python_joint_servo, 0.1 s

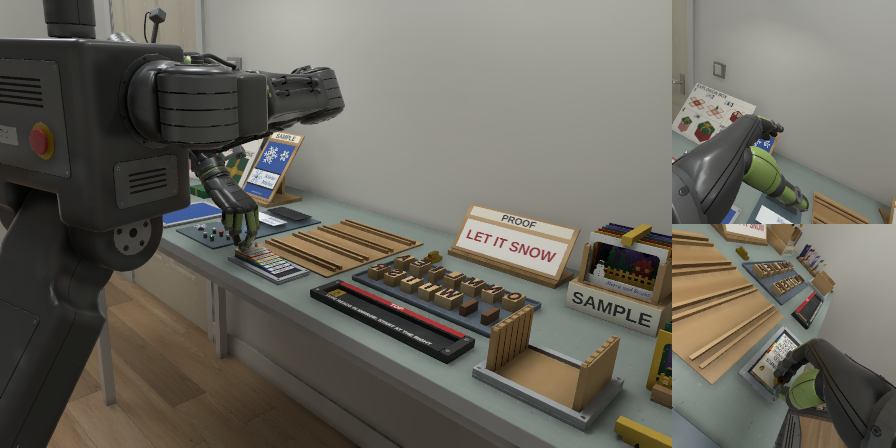R joints 91 -1 -112 99 -83 104 14, 337 -28 865, 0 -1 -100, -8 -100 1, 6, tips 15 37 124, 25 58 125, 6 58 125, -10 41 58, -21 40 52. L joints 42 29 -8 135 34 -88 79, 495 152 1175, 51 -69 -51, -86 -43 -26, 96, tips 15 12 123, 21 -106 124, 4 -106 125, -13 -107 122, -28 -104 102. Torso joints 412. Base. Camera -461 -714 1229, 83 48 -30, 51 -86 4
right.servo_j([1.596, -0.023, -1.957, 1.720, -1.444, 1.819, 0.244])
right.gripper.move(0.006)
right.move_thumb(0.015, 0.037, 0.124)
right.move_index(0.025, 0.058, 0.125)
right.move_middle(0.006, 0.058, 0.125)
right.move_ring(-0.010, 0.041, 0.058)
right.move_little(-0.021, 0.040, 0.052)
left.servo_j([0.734, 0.502, -0.145, 2.349, 0.596, -1.534, 1.378])
left.gripper.move(0.096)
left.move_thumb(0.015, 0.012, 0.123)
left.move_index(0.021, -0.106, 0.124)
left.move_middle(0.004, -0.106, 0.125)
left.move_ring(-0.013, -0.107, 0.122)
left.move_little(-0.028, -0.104, 0.102)
torso.move(0.412)
base.move(0.000, 0.000, 0.000)

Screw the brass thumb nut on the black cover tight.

right.servo_j([1.574, 0.024, -1.931, 1.580, -1.229, 1.766, 0.545])
right.gripper.move(0.000)
right.move_thumb(0.017, 0.049, 0.120)
right.move_index(0.023, 0.051, 0.123)
right.move_middle(0.006, 0.051, 0.121)
right.move_ring(-0.010, 0.042, 0.057)
right.move_little(-0.021, 0.041, 0.052)
left.servo_j([0.734, 0.502, -0.144, 2.350, 0.598, -1.535, 1.378])
